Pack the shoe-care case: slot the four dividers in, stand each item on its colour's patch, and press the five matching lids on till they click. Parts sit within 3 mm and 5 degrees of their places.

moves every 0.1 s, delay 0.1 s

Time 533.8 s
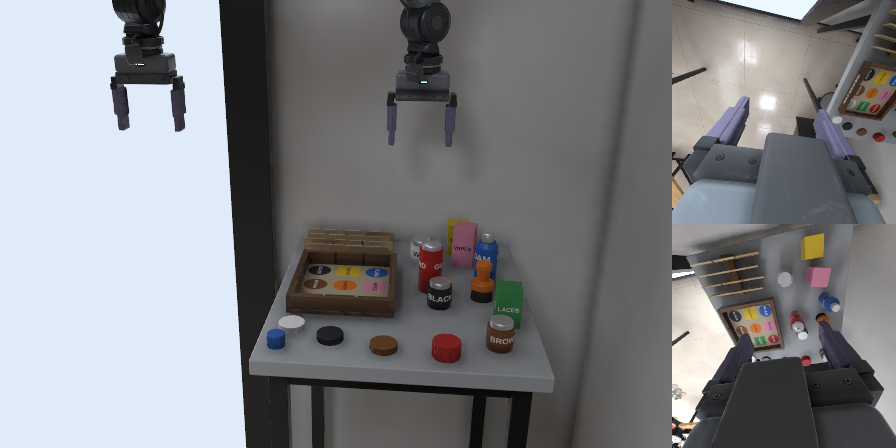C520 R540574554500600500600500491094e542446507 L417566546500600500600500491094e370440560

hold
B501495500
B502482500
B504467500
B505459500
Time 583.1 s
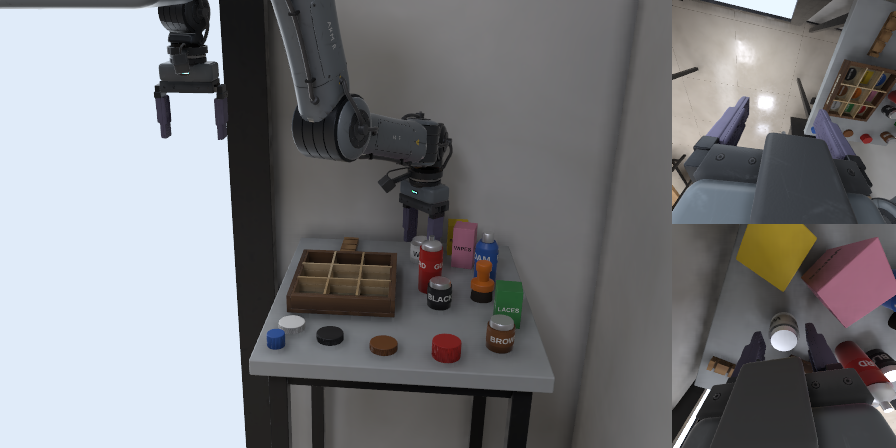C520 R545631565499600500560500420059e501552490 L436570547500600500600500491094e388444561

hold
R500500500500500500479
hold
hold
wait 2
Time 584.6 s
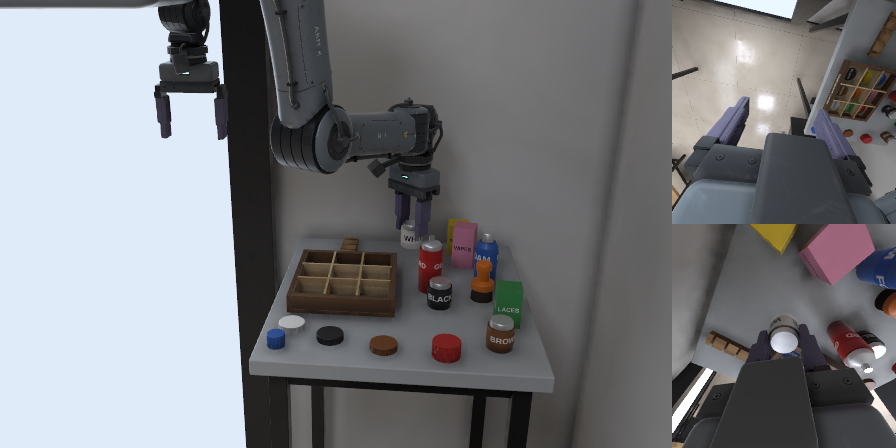C520 R533618554500600501569500427042e490555478 L436570547500600500600500491094e388444561

R456496462499488500500
R455498460500488500500
R454499459500488500500
R454499460500488500500
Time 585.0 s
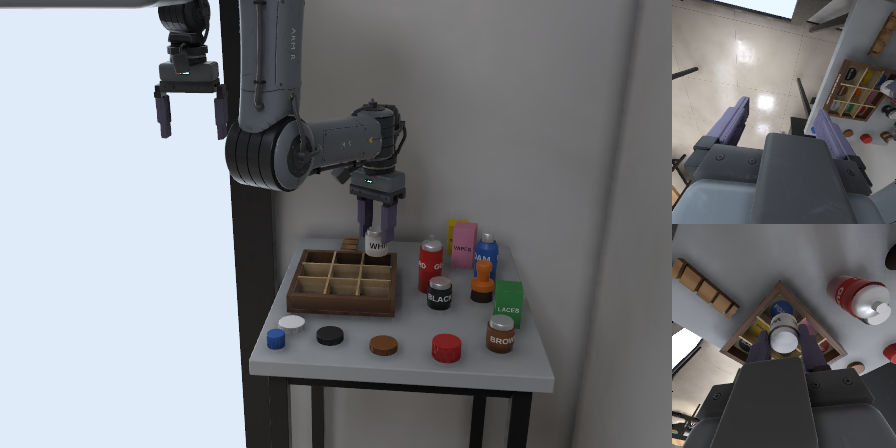C520 R513617536501600500581500441042e479553457 L436570547500600500600500491094e388444561

R455499461500487501500
R457499462500488501500
R463500467500490500500
R470501474500491500500
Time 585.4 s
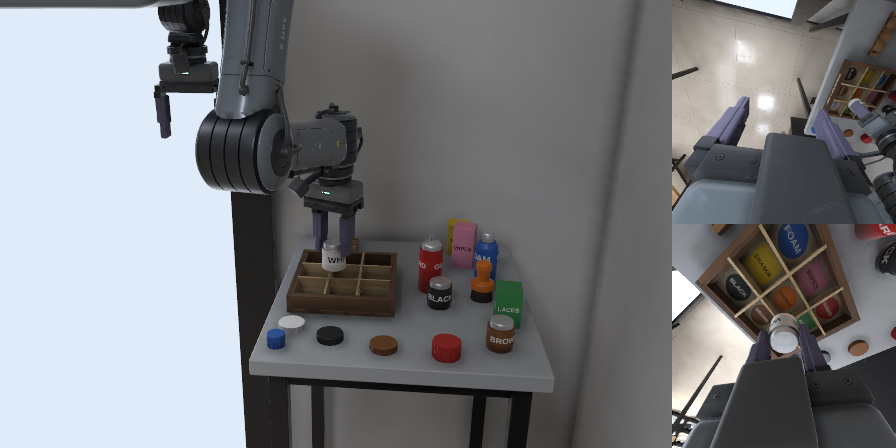C520 R497617522501600501589500455042e479546435 L436570547500600500600500491094e388444561

R480505483500494501500
R489509491499497501500
R495507496
R499502499500500500500
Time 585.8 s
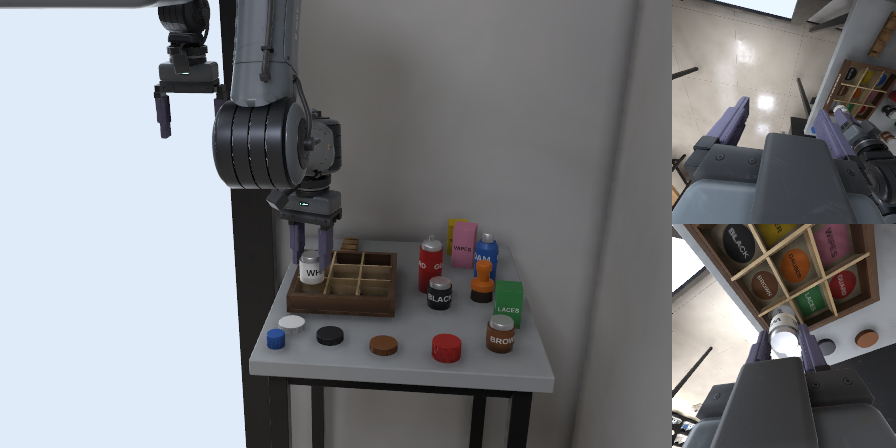C520 R491620517500600500592500460042e483544430 L436570547500600500600500491094e388444561

hold
hold
hold
R500509501501500500500e514501502
R500518501501500499500e523501502
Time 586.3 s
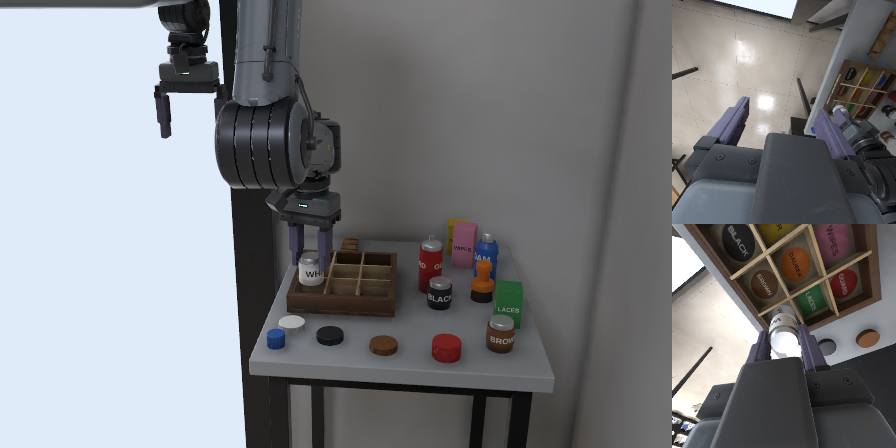C520 R491620517500600500592500460042e486544430 L436570547500600500600500491094e388444561

R501518501e517501502
R499514500e510501503
R499510500
R501506500
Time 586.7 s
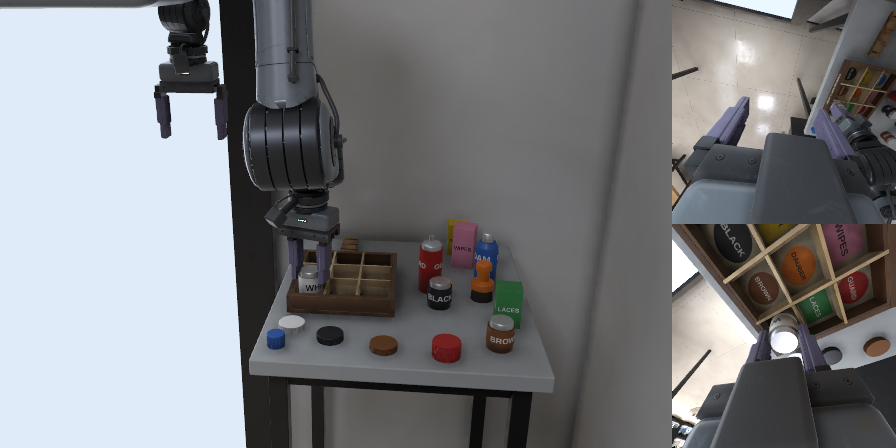C520 R491628517501600501592500460042e492544431 L436570547500600500600500491094e388444561

hold
hold
R500500500500500500510
R500500500500500500507
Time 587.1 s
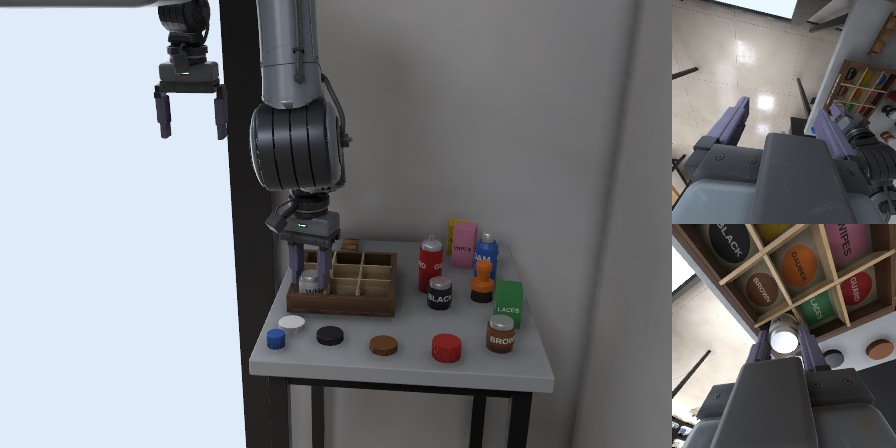C520 R491629517501600501592500460042e492544432 L436570547500600500600500491094e388444561

hold
hold
hold
hold
hold
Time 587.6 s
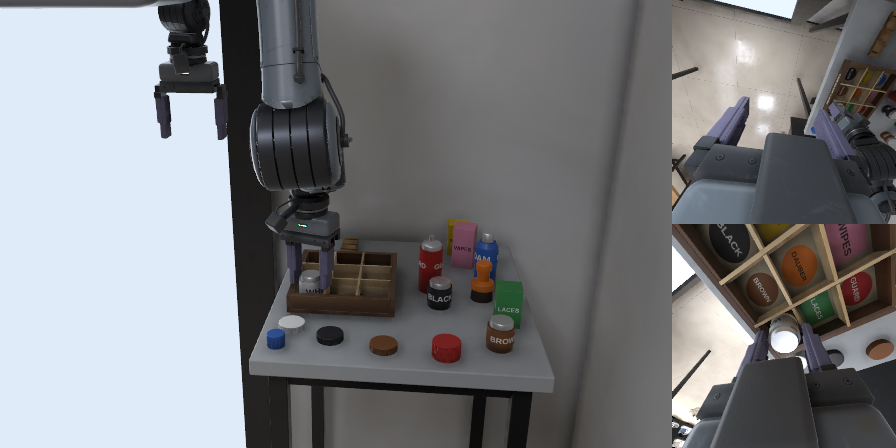C520 R491629517501600501592500460049e492544432 L436570547500600500600500491094e388444561

hold
R501491500
R501484500
R500489500e486498495
Re485498496
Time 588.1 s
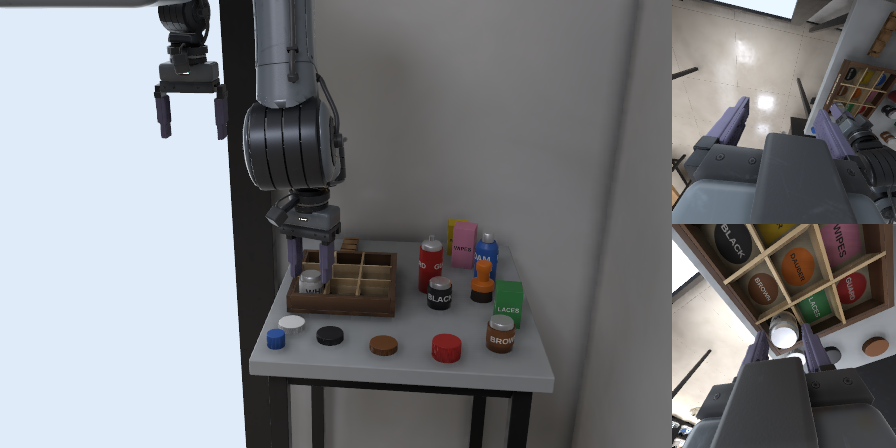C520 R491624517501600501592500460049e488544430 L436570547500600500600500491094e388444561

Re487499497
Re489499499
Re489499500
Re489500500
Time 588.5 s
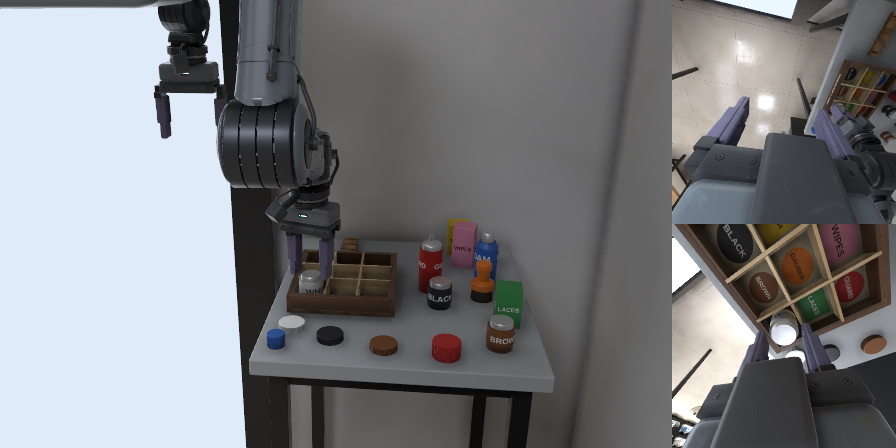C520 R491624517500600501592500460049e482543430 L436570547500600500600500491094e388444561

R500500500e489501501
Re489501502
R503496500500500500495e490501503
R512487501
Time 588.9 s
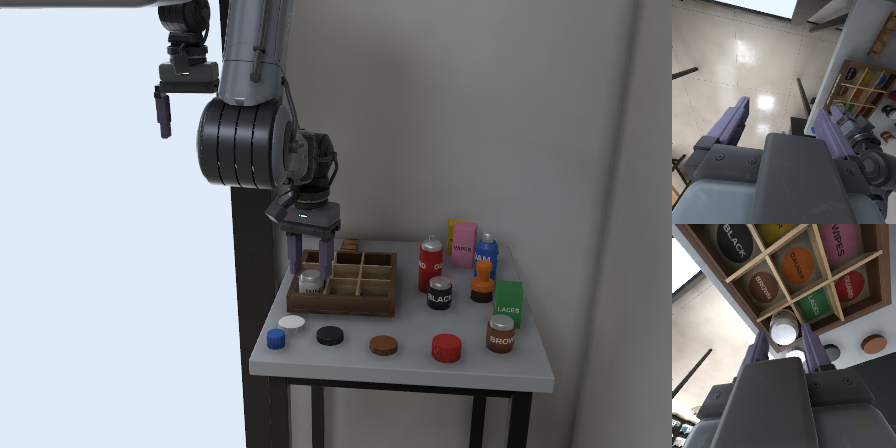C520 R491624517500600501592500460049e477544431 L436570547500600500600500491094e388444561

R522481502500501500500
R540483503499502500500
R551488504499503500500
R555489505500503500500
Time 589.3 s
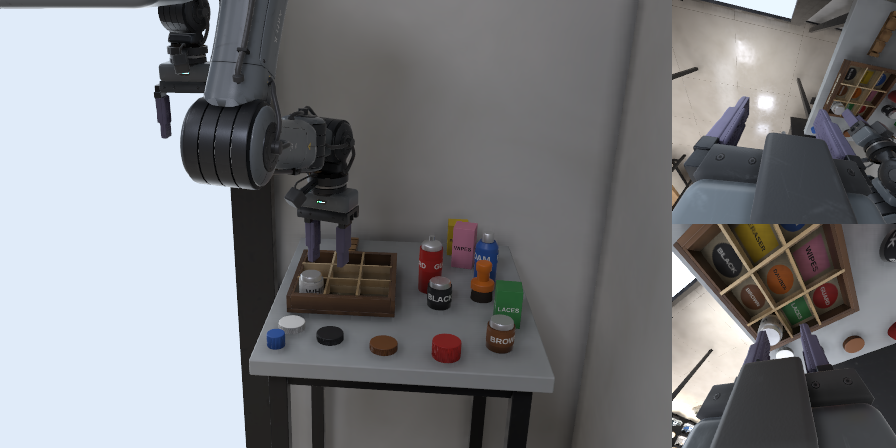C520 R504617518500600500591500458044e470546437 L436570547500600500600500491094e388444561

R558489504500503500500e500514536
R559490504499503499500e512514536
R560489504499503499500e520513535
R560489503500503499500e525511535
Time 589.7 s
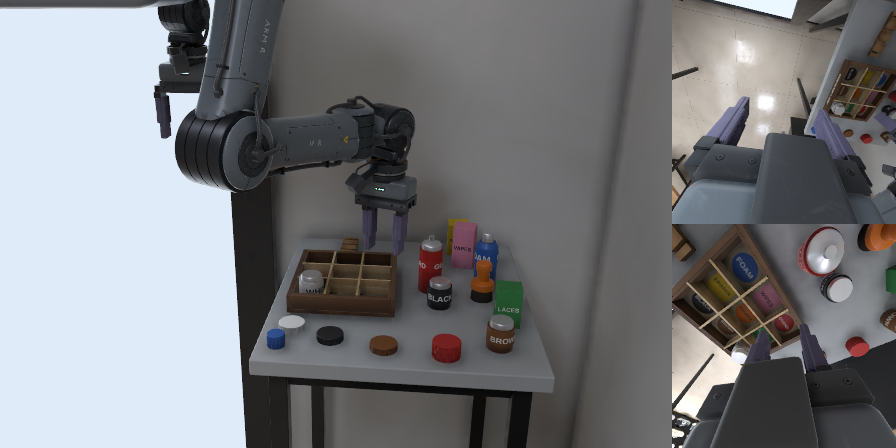C520 R530612520500600500589500454044e472552454 L436570547500600500600500491094e388444561

R559492505500503499500
R557499505500503500500
R554506504500502500500
R544512503500502499500
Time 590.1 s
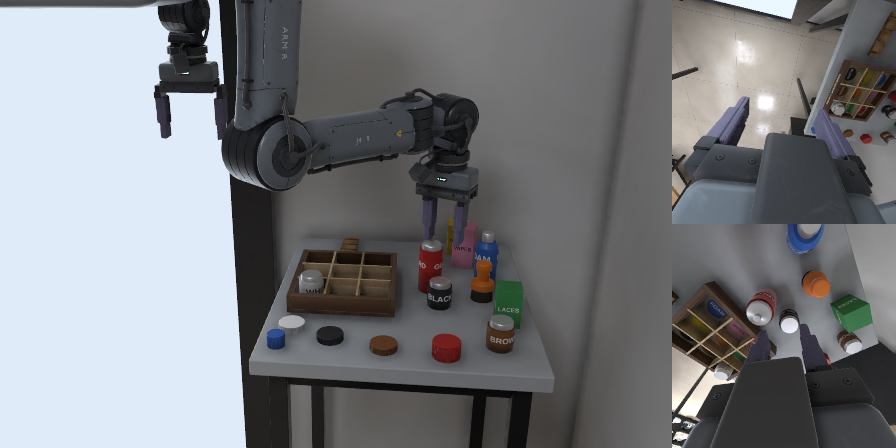C520 R555610522499600501587501450044e485555470 L436570547500600500600500491094e388444561

R533515502
R520516501499501499500
R510512501
R503506500
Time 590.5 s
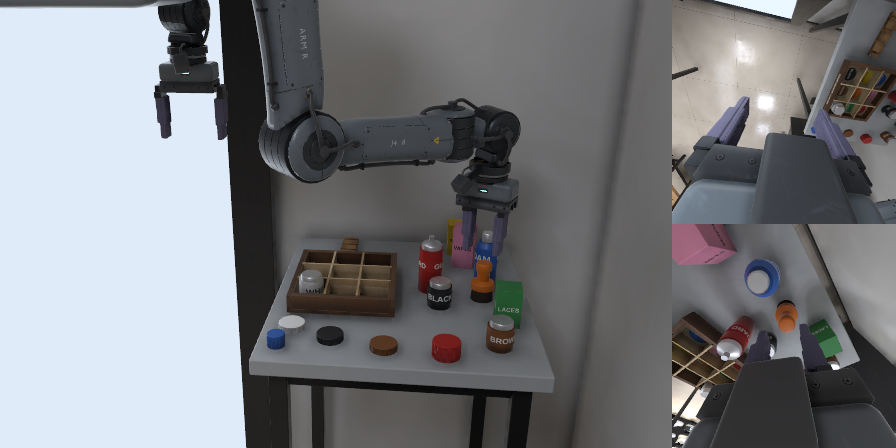C520 R568617523500600500586500448044e492555476 L436570547500600500600500491094e388444561

R500502500
hold
hold
hold
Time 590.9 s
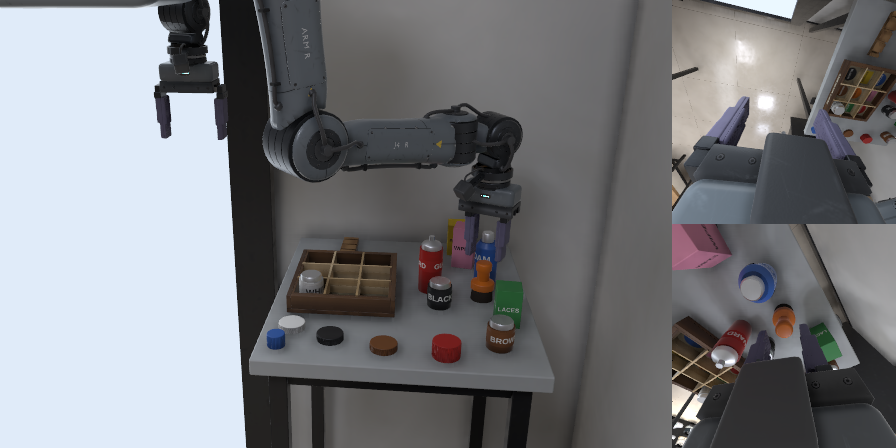C520 R568618523500600500586500448044e492555476 L436570547500600500600500491094e388444561

R500508500
R500515500501501501500
R499515500
R499512500500500500500
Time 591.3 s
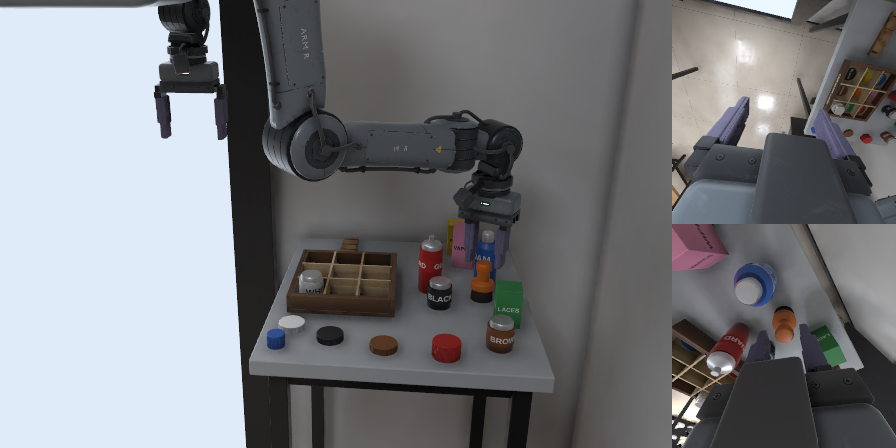C520 R568622523499600501585501448044e491554478 L436570547500600500600500491094e388444561

R500509499
R501506500
R501503500
hold
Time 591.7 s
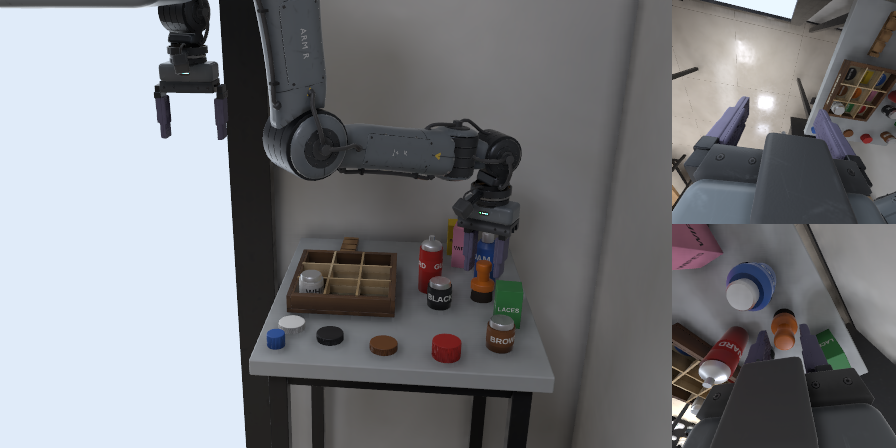C520 R568625523499600500585501448044e492554478 L436570547500600500600500491094e388444561

hold
R500500500500500500480
hold
hold
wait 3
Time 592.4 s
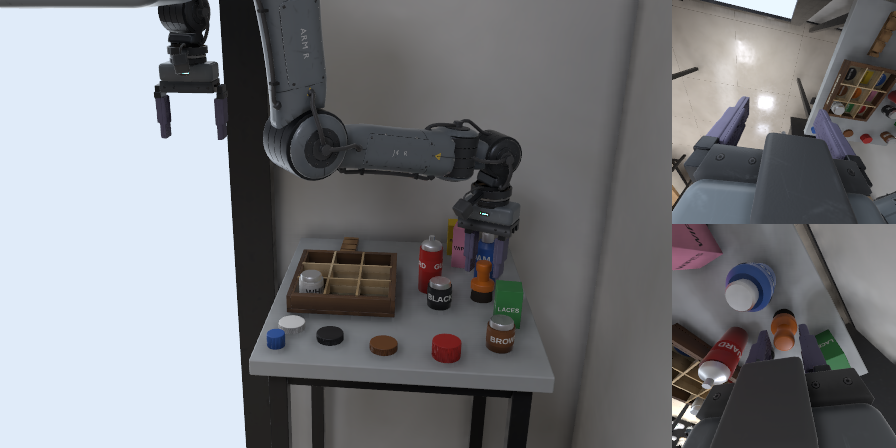C520 R568625523499600500585501448028e492554478 L436570547500600500600500491094e388444561

hold
hold
R498492499500500500497
R495482498
R487473494
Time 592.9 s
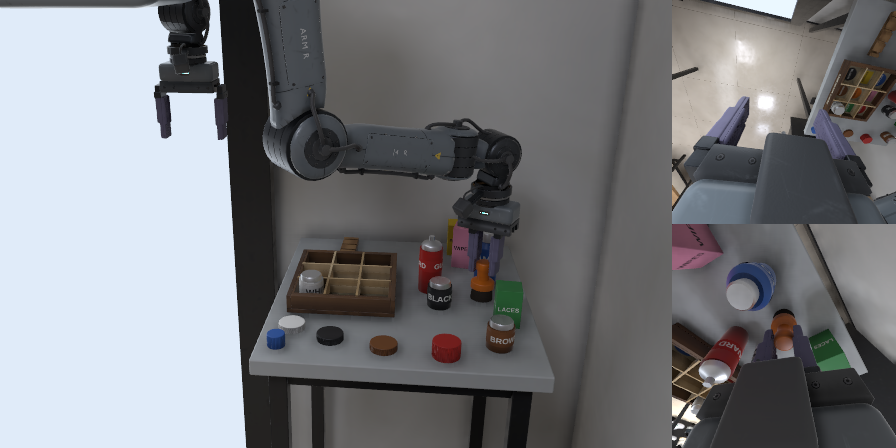C520 R568623523500600500585501448026e491555477 L436570547500600500600500491094e388444561

R478468490
R470474488
R465482488
R458491490500499500500
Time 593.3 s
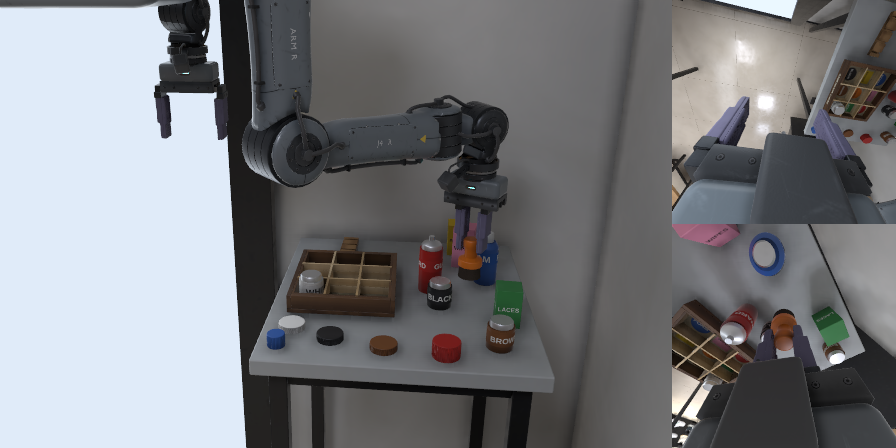C520 R555610518500600500585500448026e481555466 L436570547500600500600500491094e388444561

R454498492
R453501497
R455501503
R456501508
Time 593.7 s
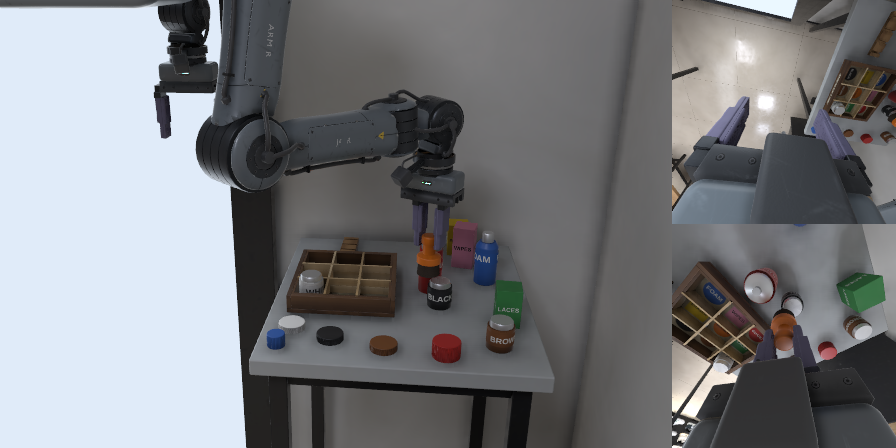C520 R537610516500600500586500449026e471551453 L436570547500600500600500491094e388444561

R456502513
R457502519
R459502523
R464502523
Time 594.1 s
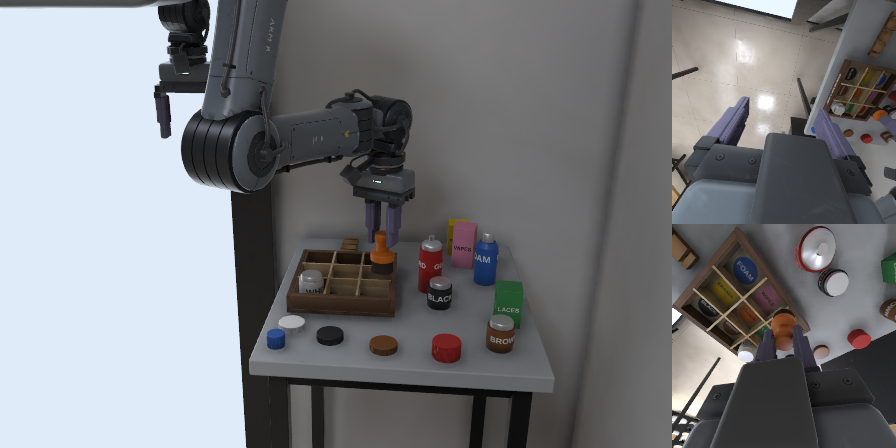C520 R518610522500600500586500449026e475549444 L436570547500600500600500491094e388444561

R471504522500499500500
R482507516
R490508510
R496506505
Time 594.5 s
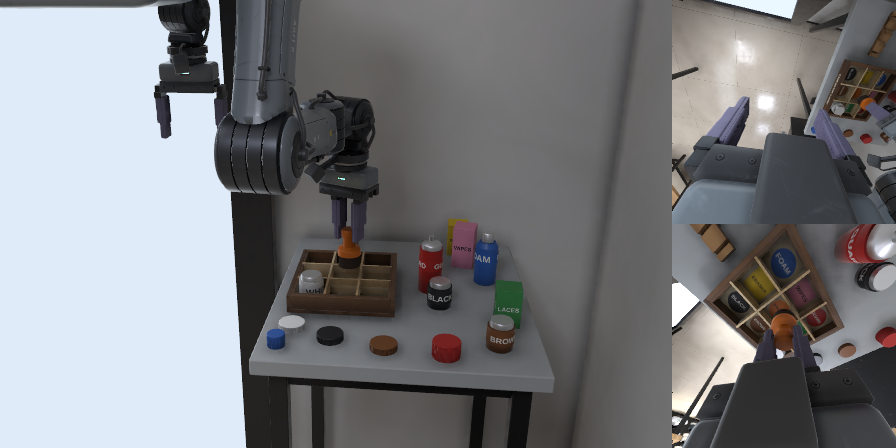C520 R507613530501600500586499449026e481550445 L436570547500600500600500491094e388444561

R499502502
hold
hold
hold
R501509499
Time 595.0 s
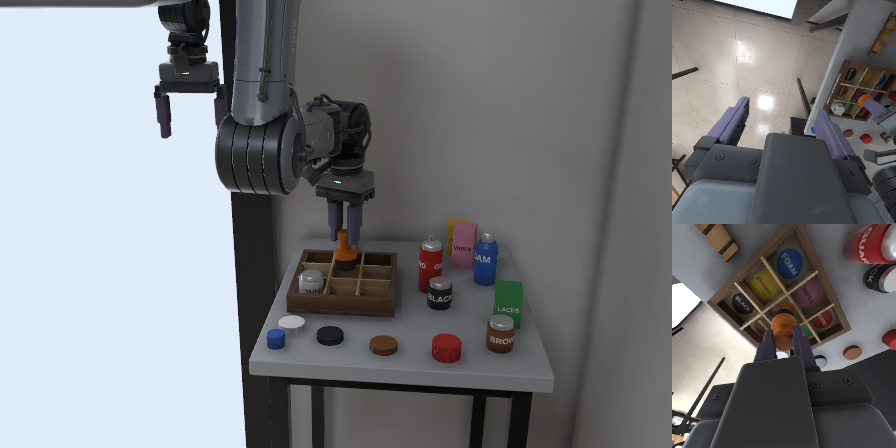C520 R506614531500600500586500449026e480550445 L436570547500600500600500491094e388444561

R501519499501500500500
R500519500
R500515500
R501510500
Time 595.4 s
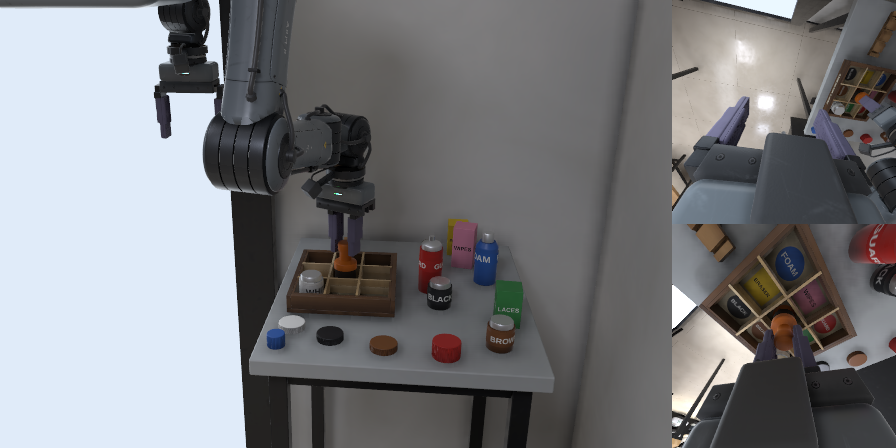C520 R506621531500600501586500449026e476551447 L436570547500600500600500491094e388444561

R500506500
hold
hold
hold
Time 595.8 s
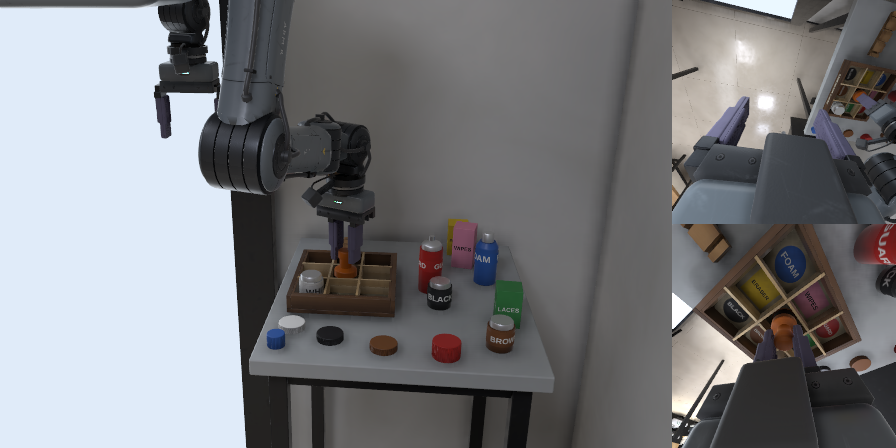C520 R506623531500600501586500449026e475551448 L436570547500600500600500491094e388444561

R500500500500500500508
hold
hold
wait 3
R500492500
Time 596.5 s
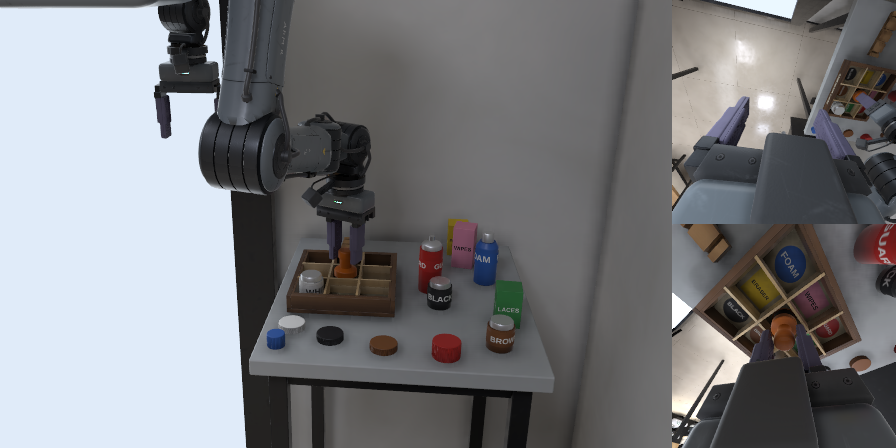C520 R506623531500600501586500449034e475551448 L436570547500600500600500491094e388444561

R501483500500500500524
R506480503500499500500
R511481509500498500500
R523487518499496500500
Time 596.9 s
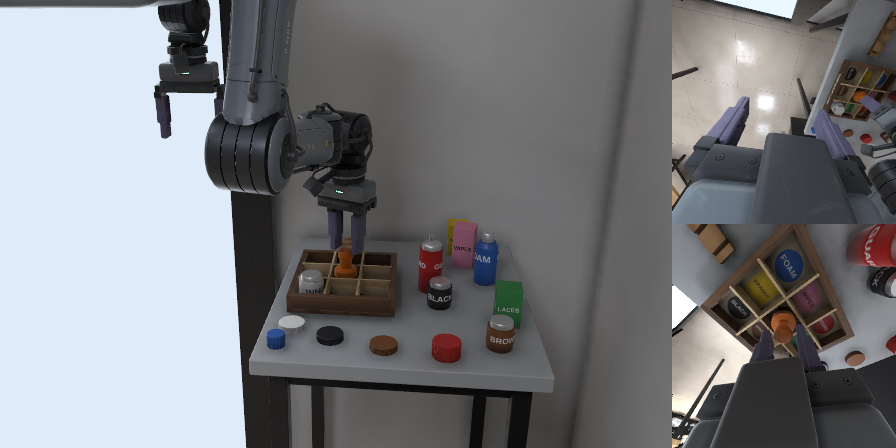C520 R509615533500600501587500451038e479551448 L436570547500600500600500491094e388444561

R534495526499494500500
R541499532499492501500
R544501535500491501500
R547500536500491500500
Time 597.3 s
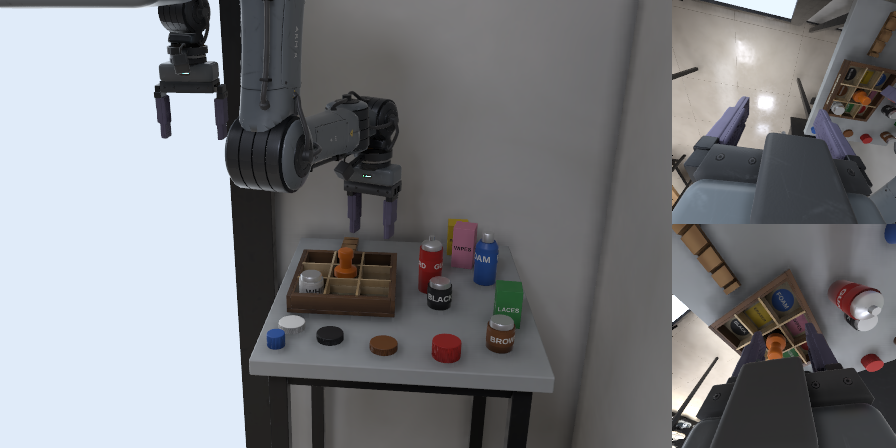C520 R523614544499600500591501459058e484555467 L436570547500600500600500491094e388444561

R547500535500491499500
R547500535500491499500
R546500535500491499500
R546499535501492499500
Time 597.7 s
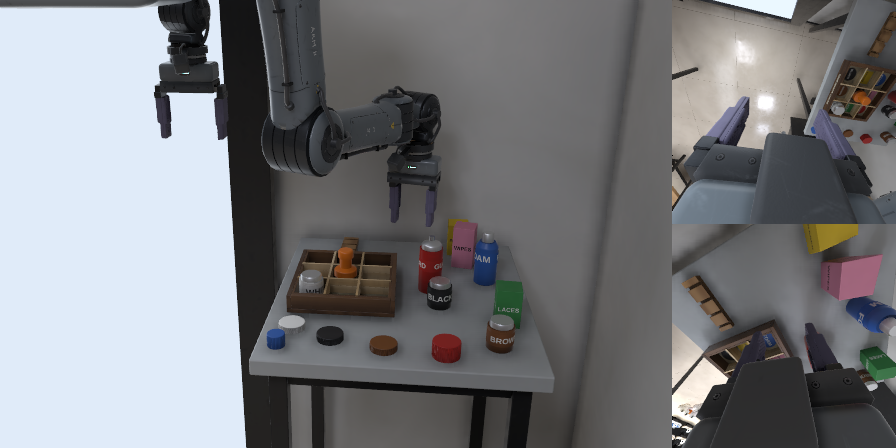C520 R544614560500600499596500473058e496553487 L436570547500600500600500491094e388444561

R544500533501492500500
R537503528500493500500
R529506522500494500500
R518509513
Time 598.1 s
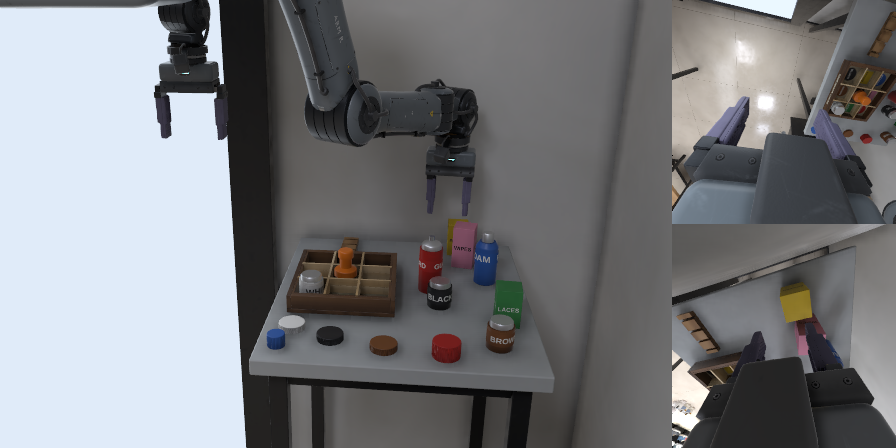C520 R563616575499600500599501485058e509545504 L436570547500600500600500491094e388444561

R510510506501498499500
R504507502
R500503501500500500500
hold
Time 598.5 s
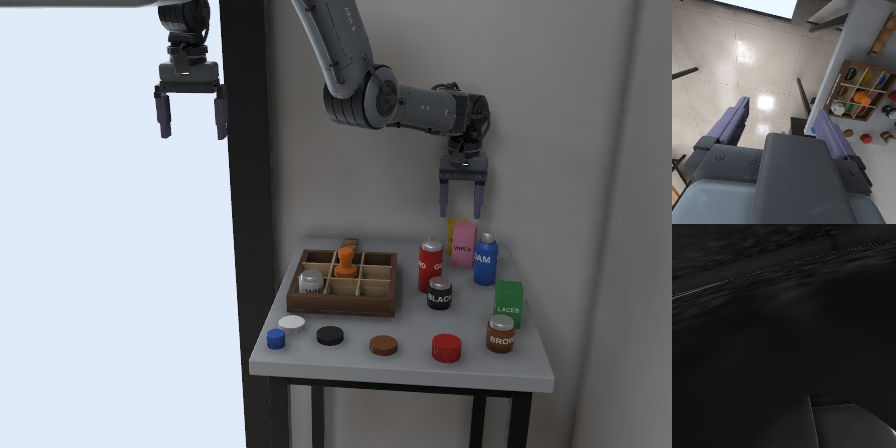C520 R566618577500600500599500487058e512543507 L436570547500600500600500491094e388444561

hold
hold
hold
hold
R500507499500500499500
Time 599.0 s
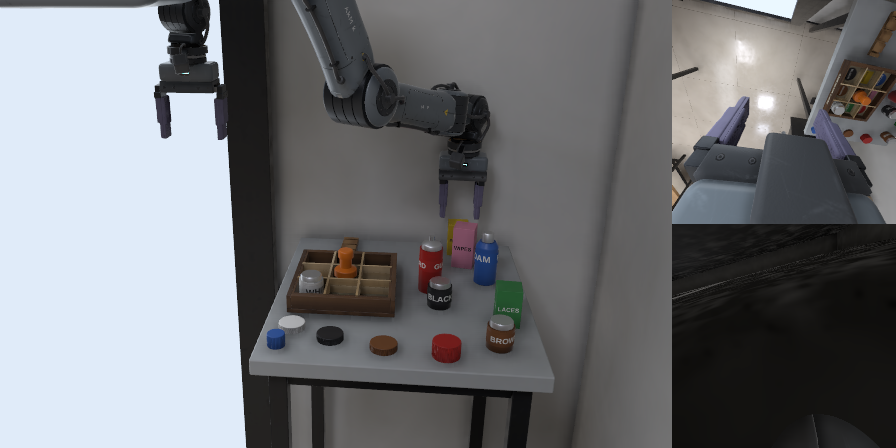C520 R565618577500600500599500487058e512543507 L436570547500600500600500491094e388444561

R500514499
R499514499
R500511501
R500508501
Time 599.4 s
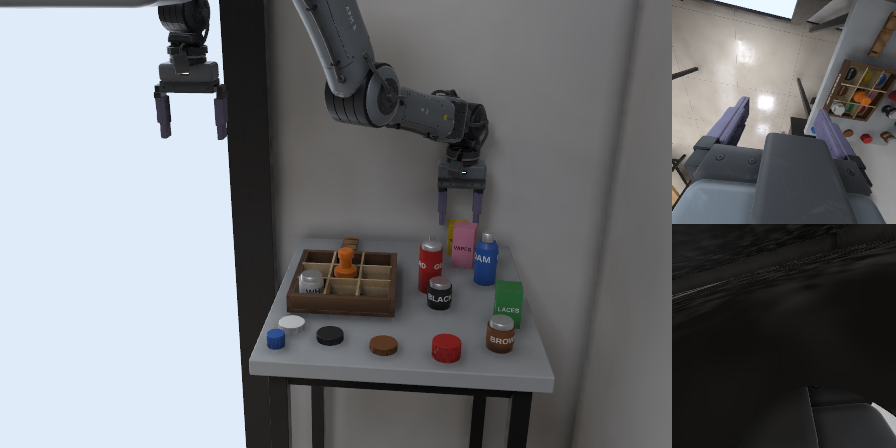C520 R565624576500600500599500487058e513542508 L436570547500600500600500491094e388444561

R501505500
R500503500
R500501500
hold
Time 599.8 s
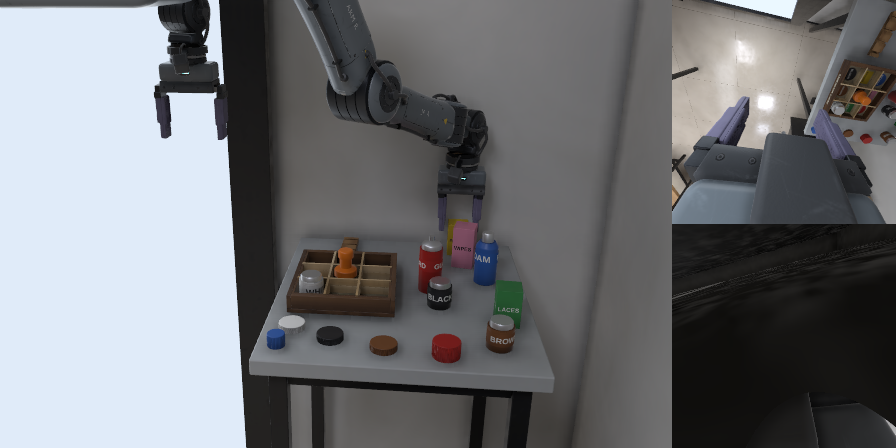C520 R565626577500600500599500487058e513542508 L436570547500600500600500491094e388444561

R500500500500500500481
hold
hold
hold
hold
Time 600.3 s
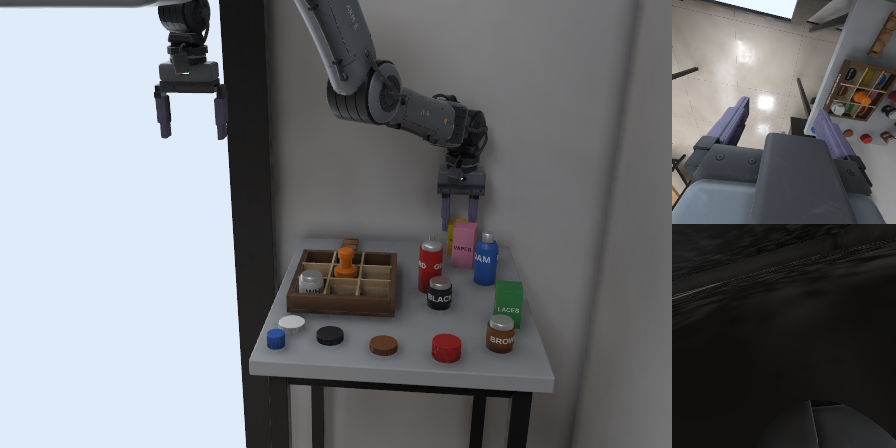C520 R565626577500600500599500487041e513542508 L436570547500600500600500491094e388444561

hold
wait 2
R496492500
R488485501
R473486501500499500500
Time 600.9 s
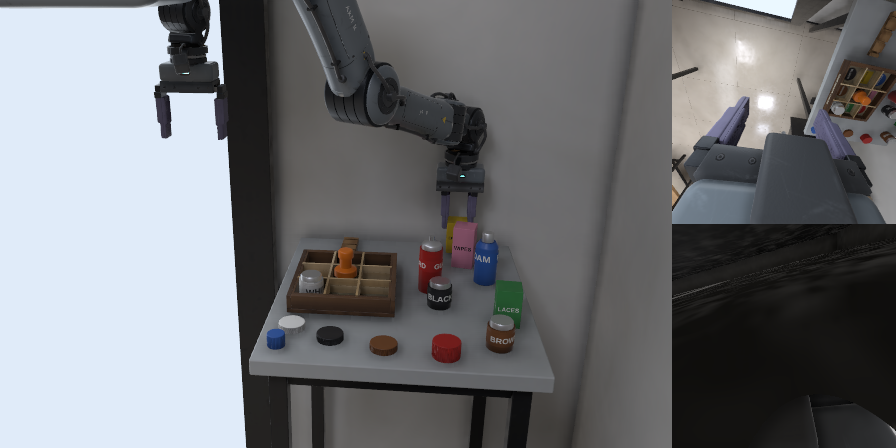C520 R563622577501600500599499487041e511544506 L436570547500600500600500491094e388444561

R458489501
R450491497500499501500
R449491493
R452491488500499500500
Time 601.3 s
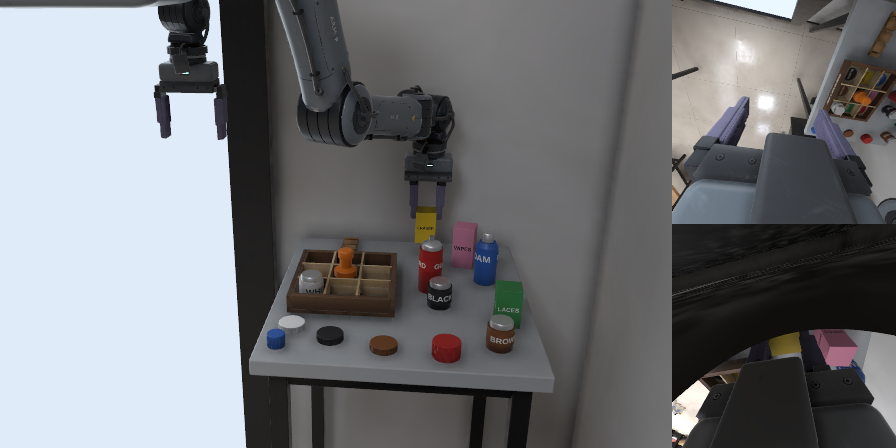C520 R543618575500600500599500488041e499550497 L436570547500600500600500491094e388444561

R454491484
R457492478
R459492473499499501500
R461493467
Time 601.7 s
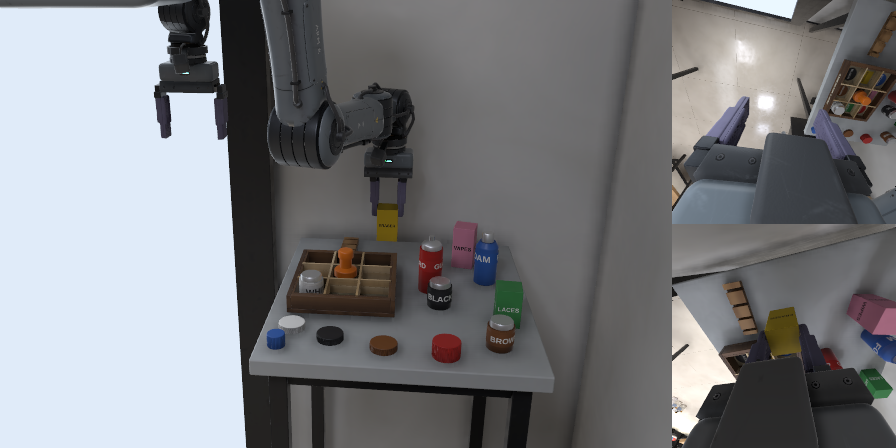C520 R523614566500600500599500489041e490554481 L436570547500600500600500491094e388444561

R465494464500499500500
R470496463500499500500
R476499467
R485504477
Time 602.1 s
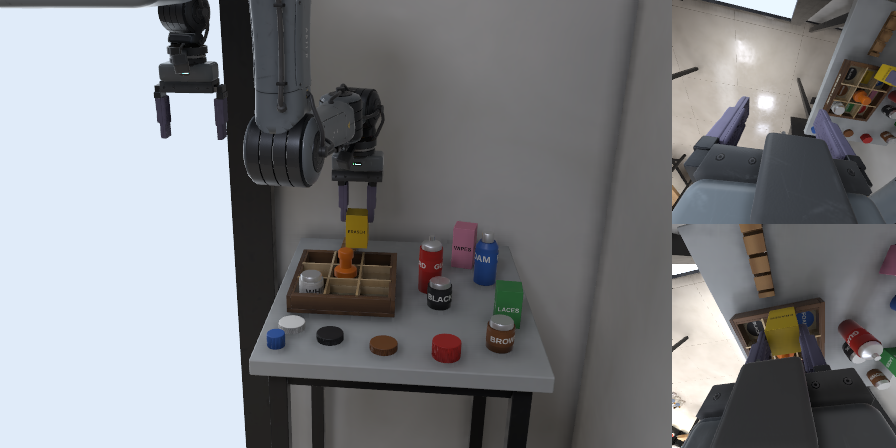C520 R509612550500600500600500491041e485554463 L436570547500600500600500491094e388444561

R492508486500499500500
R497506494
hold
hold
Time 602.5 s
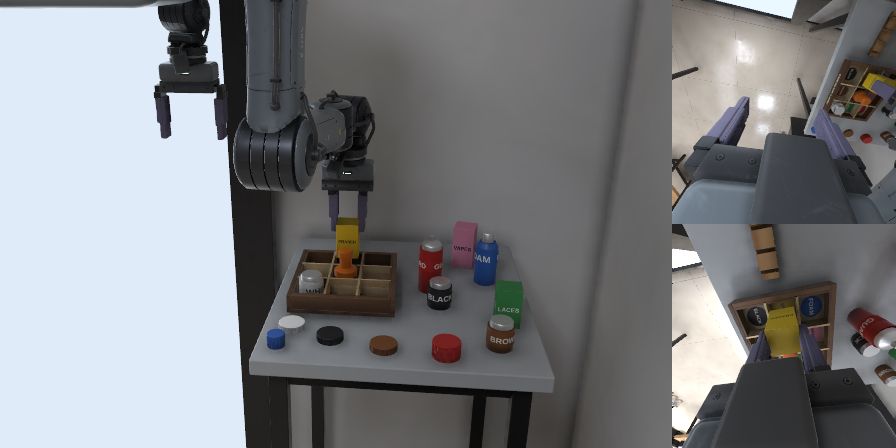C520 R507614546500600500600500492041e484554459 L436570547500600500600500491094e388444561

hold
hold
R500510500500500501500
R501519500
R500519500
